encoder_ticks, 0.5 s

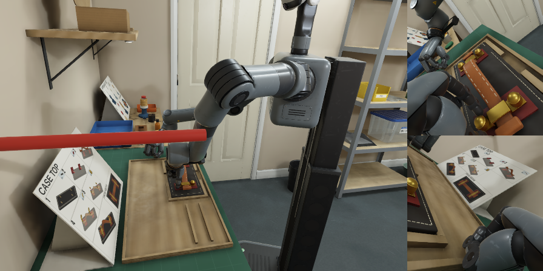R joints 40 10 -17 46 83 -56 -81, 651 -21 830, 13 40 -91, 29 86 42, 0, tips 35 62 81, 22 20 98, 6 44 75, -13 40 67. L joints 79 73 -125 116 67 1 2, 461 191 865, 1 -4 -100, -42 91 -4, 9, tips 16 -28 123, 25 -65 125, 6 -43 70, -13 -42 62. Torso joints 753. Base. Camera 218 1036 1440, 15 -91 -38, -98 -19 5
2499,2162,1859,2575,2998,1408,1126,0,35,62,81,22,20,98,6,44,75,-13,40,67,2943,2880,621,3365,2815,2059,2069,9,16,-28,123,25,-65,125,6,-43,70,-13,-42,62,753,0,0,2048

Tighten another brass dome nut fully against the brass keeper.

2499,2158,1859,2568,2999,1411,1121,2,28,44,87,27,80,122,6,44,75,-13,40,68,2961,2872,603,3362,2820,2069,2073,9,16,-28,123,25,-65,125,6,-44,75,-13,-41,66,753,0,0,2048
